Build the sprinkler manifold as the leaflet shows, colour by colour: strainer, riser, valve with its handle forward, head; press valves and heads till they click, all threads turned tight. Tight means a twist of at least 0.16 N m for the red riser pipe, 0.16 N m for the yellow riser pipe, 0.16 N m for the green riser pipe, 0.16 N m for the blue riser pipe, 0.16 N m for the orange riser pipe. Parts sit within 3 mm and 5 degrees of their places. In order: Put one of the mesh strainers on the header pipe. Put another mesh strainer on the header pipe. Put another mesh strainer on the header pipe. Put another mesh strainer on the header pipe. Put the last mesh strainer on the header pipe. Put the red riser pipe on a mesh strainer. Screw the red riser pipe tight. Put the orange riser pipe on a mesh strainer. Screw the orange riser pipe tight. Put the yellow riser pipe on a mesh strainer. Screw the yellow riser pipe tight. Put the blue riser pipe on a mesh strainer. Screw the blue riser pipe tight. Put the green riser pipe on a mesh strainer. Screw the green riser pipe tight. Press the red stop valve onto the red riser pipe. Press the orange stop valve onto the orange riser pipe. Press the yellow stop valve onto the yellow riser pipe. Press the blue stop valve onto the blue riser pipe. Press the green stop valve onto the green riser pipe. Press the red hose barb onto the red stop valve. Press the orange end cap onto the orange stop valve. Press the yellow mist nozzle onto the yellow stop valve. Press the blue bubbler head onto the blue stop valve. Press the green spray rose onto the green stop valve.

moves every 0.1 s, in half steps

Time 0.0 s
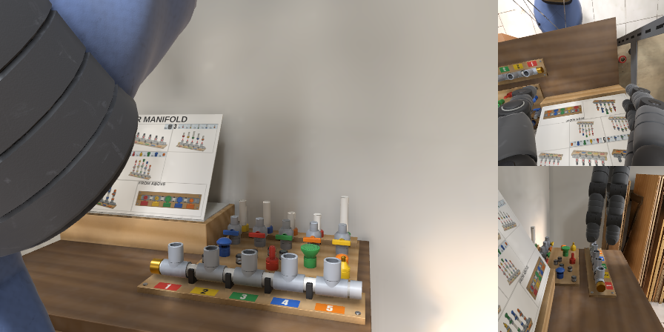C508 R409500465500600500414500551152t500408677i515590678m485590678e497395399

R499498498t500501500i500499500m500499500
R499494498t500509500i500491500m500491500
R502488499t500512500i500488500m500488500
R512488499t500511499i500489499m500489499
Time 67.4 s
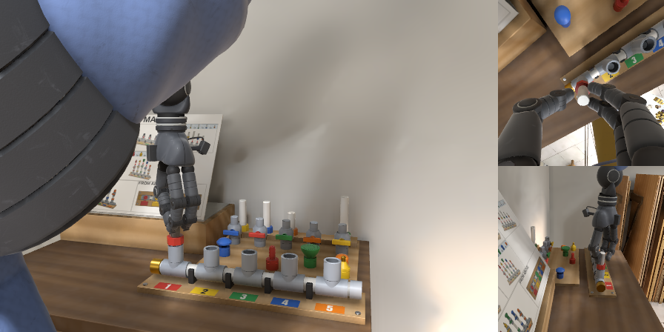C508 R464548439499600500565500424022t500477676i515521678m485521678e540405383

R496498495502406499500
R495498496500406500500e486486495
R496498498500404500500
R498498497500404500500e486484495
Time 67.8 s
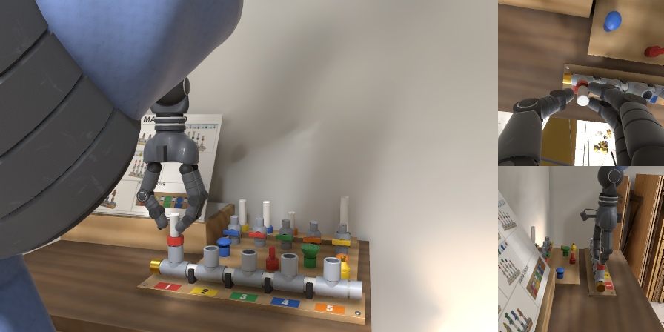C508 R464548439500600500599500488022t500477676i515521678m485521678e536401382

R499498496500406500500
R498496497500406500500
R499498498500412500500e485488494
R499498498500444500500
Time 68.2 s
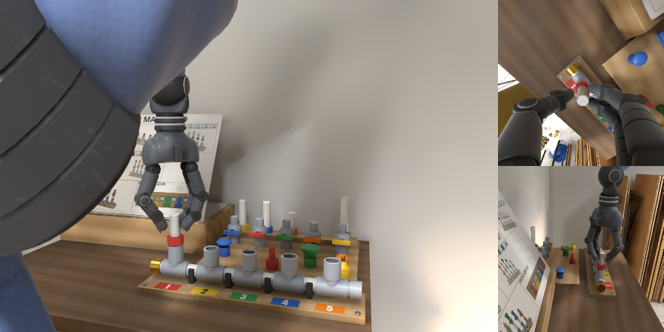C508 R464548438500600500583500555022t500477676i515521678m485521678e533397380

hold
hold
hold
Rt500504500i500496500m500495500
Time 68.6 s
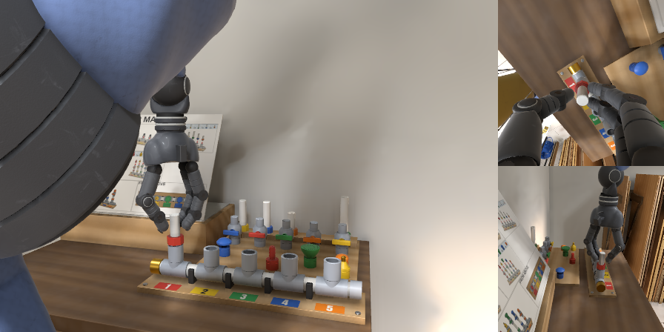C508 R464548438500600500578501562022t500477676i515521678m485521678e532397380

R497498500502502499500
Rt500504501m500495500
R496498498499504498500t500504501i500496501m500495500
Rt500505500i500496501m500495500
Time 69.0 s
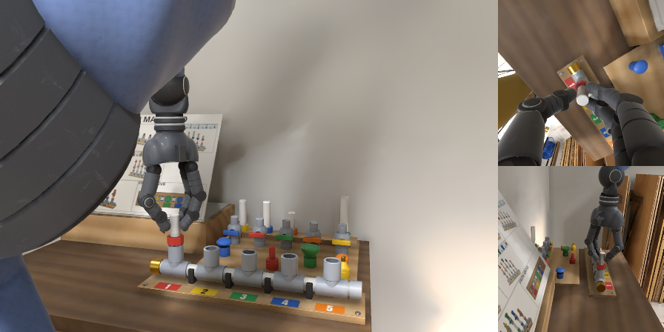C508 R464548438500600499580500560011t500482677i515516678m485516679e532397380

R497498500500502500500t500506499i500496500m500498499
R497498500500502500500t500502499i500499499m500498499
R497500500500510500500t500508496i500494497m500493497
R497498502500542500500t500515494i500489496m500488496
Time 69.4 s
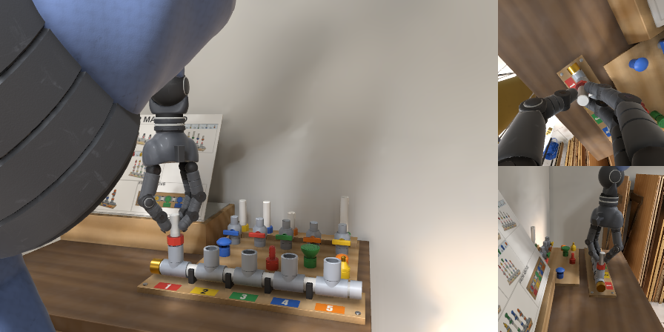C508 R464548438500600499584500554008t500484677i515514678m485514678e532397380

R497498502500578500500m500488496e519516505
R497498502500594500500t500515493i500490496m500488495
R497498502502596499500t500517492i500489495m500487494
R497498502502596499500t500519491i500487495m500485494e519518505
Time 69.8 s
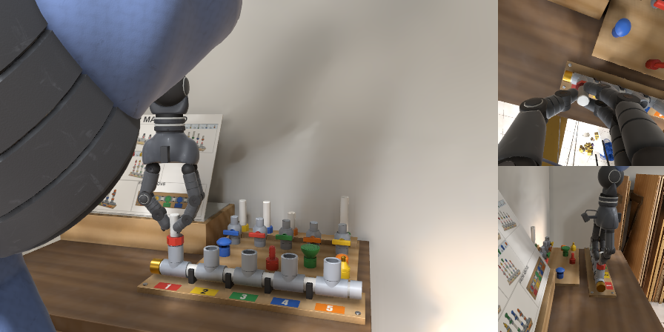C508 R464549439500600500599500486006t500485676i515513677m485513678e536401382

R498496501500596500500
R498496501500596500500e518518504
R498498501500596500500
R498496501500594500500e518518504
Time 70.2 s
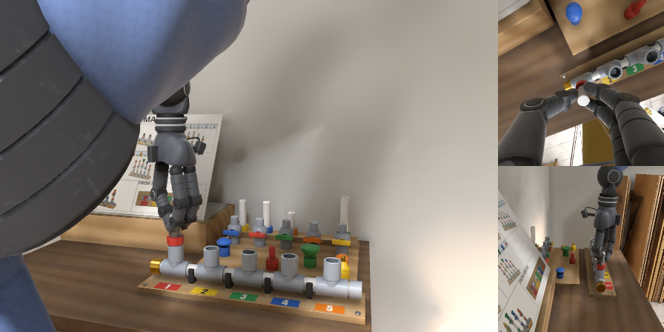C508 R464549439500600500564500423005t500485676i515513678m485513678e540405383

R500496500500594500500
R500498500502596499500e518518504
R500496500502596499500
R500496500500596500500e515518503
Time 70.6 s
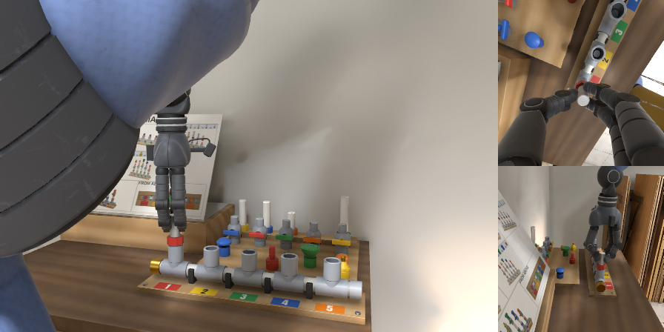C508 R465549440500600500496500400005t500485676i515513678m485513678e543409384

R499498498500596500500
R499496498500596500500e515518503
R499496498500594500500
R499496498500594500500e515518503
